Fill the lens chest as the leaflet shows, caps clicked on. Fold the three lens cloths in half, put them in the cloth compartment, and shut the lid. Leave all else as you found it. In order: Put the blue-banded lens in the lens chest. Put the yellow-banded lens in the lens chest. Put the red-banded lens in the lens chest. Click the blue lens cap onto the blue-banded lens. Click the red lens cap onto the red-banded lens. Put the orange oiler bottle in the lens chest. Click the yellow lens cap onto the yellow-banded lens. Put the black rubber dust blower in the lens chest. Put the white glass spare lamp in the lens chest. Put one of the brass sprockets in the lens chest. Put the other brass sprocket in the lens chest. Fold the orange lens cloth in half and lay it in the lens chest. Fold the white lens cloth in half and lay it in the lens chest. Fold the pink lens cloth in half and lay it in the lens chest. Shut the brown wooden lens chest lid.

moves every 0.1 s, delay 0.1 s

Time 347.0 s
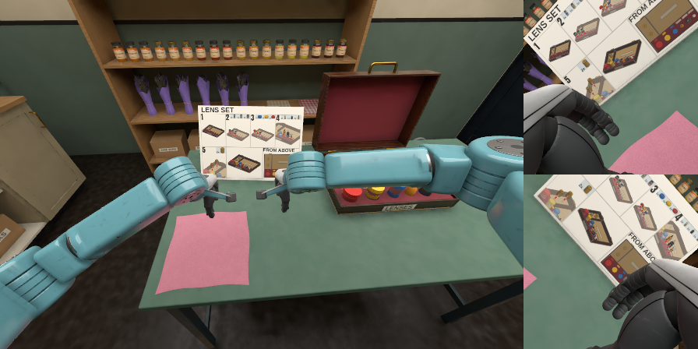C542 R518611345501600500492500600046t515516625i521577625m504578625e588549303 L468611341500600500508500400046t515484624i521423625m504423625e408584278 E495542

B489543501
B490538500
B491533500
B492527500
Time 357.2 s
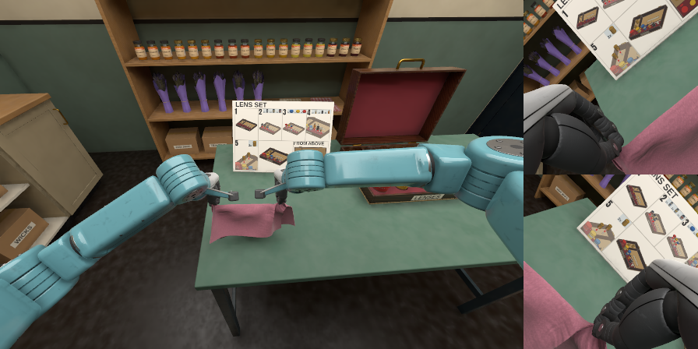C542 R517607344500600500492500600000t518543623i521551625m506546625e590548304 L470607341500600500507500400000t517446619i521440624m504449623e412583280 E495542

R500475499 L500474499m500505498
R500474499 L500474500
R500474500 L500474500
R499476500 L500476500t502486493e501486509
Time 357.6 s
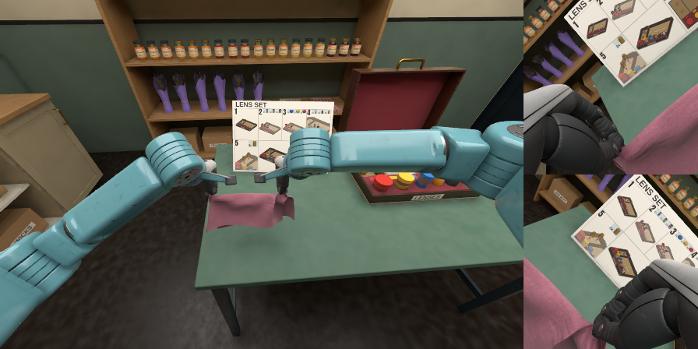C542 R517598344500600500492500600000t518543623i521551625m506546625e591544304 L470598341500600500507500400000t516446619i521440624m504450623e413580283 E495542

R500478500 L500478500
R500481500 L500481500
R500484500 L500485500
R500489500 L500489500t502486492i499517494m501505497
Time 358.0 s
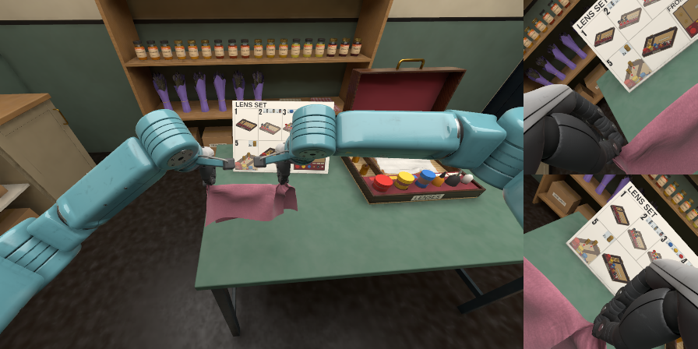C542 R517589344500600500492500600000t518543623i521551625m506546625e591539304 L470589341500600500507500400000t516446619i521440624m504449623e414575286 E495542

R500494500 L500493500
R500497500
L500499500t502485492i499517493
hold
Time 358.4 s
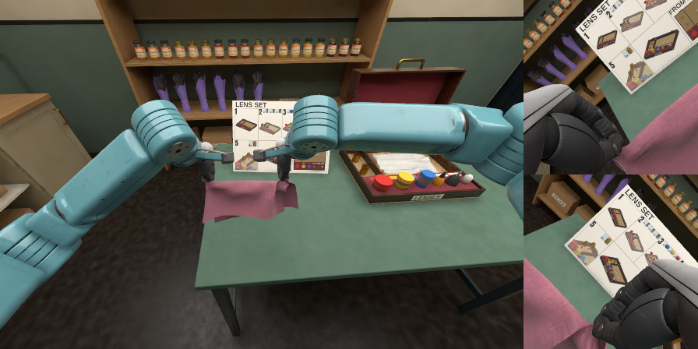C542 R517586344500600499492501600000t518543623i521551625m506546625e591537304 L470586340500600500507500400000t516446619i521440625m504449623e414573287 E495542

hold
Lm501506497
hold
hold
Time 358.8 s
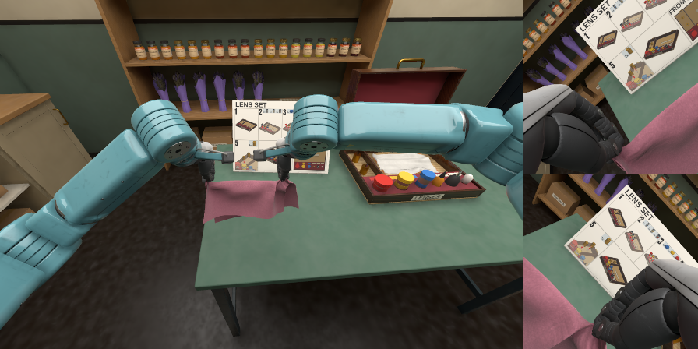C542 R517586344500600499492501600000t518543623i521551625m506546625e591537304 L470586340500600500507500400000t516446620i521440625m504449624e414573287 E495542

hold
hold
hold
hold
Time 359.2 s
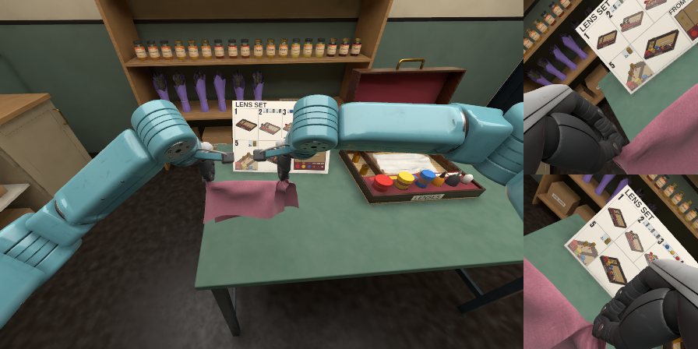C542 R517586344500600500492500600000t518543623i521551625m506546625e591537304 L470586340500600500507500400000t517446620i521440625m505449624e414573287 E495542

hold
hold
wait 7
L499500500
R501500500
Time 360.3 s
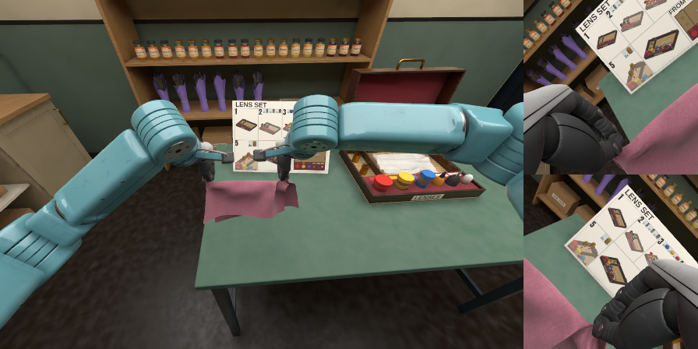C542 R517586344500600500492501600000t518543623i521551625m506546625e591537304 L470586340500600500507500400000t517446620i521440625m505449624e414573287 E495542

R502499500 L498499500
R503499500 L497499500
R503499500 L497499500
R503500500 L497500500
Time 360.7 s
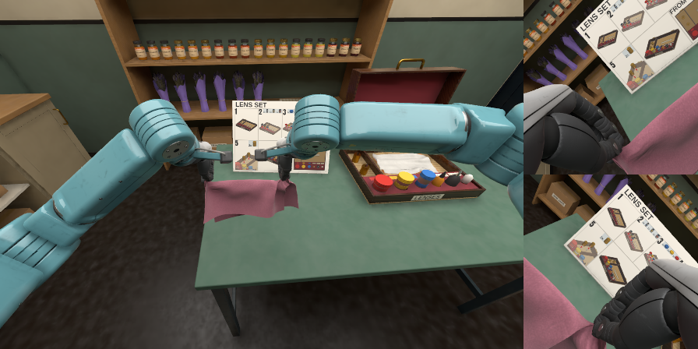C542 R518586344500600500492500600000t518543623i521551625m506546625e592537303 L469586340500600500507500400000t517446620i521440625m505449624e413573287 E495542

R504500501 L497500499501499500500
R504499501 L497500499
R503499500 L496499500
R503499500 L496499500
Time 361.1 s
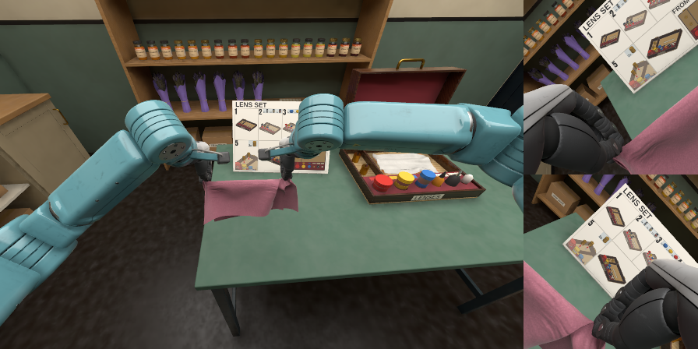C542 R519586344500600499492501600000t518543623i521551625m506546625e593537303 L468586340500600501508501400000t517446620i521440625m505449624e412573287 E495542

R503500500 L497500500
R500500500 L500500500
hold
hold
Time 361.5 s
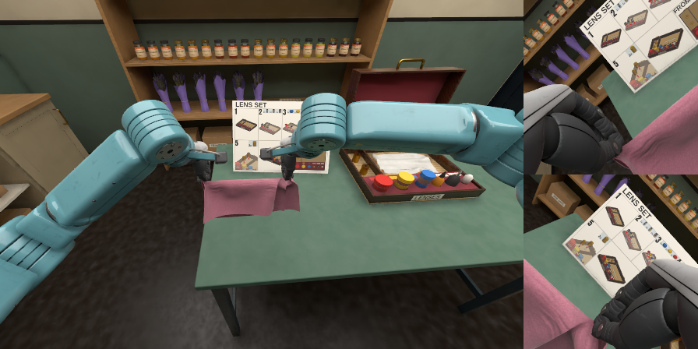C542 R519586344500600500492500600000t518543623i521551625m506546625e593537303 L467586340500600501508500400000t517446620i521440625m505449624e412573286 E495542

hold
hold
hold
hold
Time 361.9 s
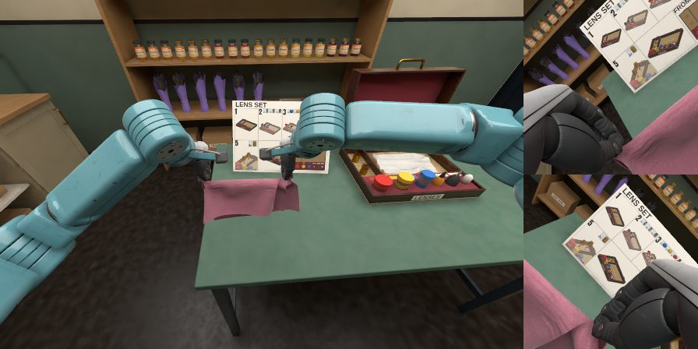C542 R519586344500600500492500600000t518543623i521551625m506546625e593537303 L467586340500600500508500400000t517446620i521440625m505449624e412573286 E495542

hold
hold
hold
hold
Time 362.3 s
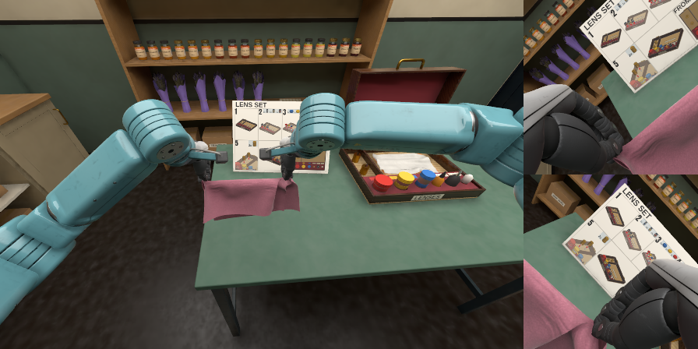C542 R519586344500600500492500600000t518543623i521551625m506546625e593537303 L467586340500600500508500400000t517446620i521440625m505449624e412573287 E495542

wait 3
B495498500
B484493500
R501500499501500500500 B470486499
B459480499
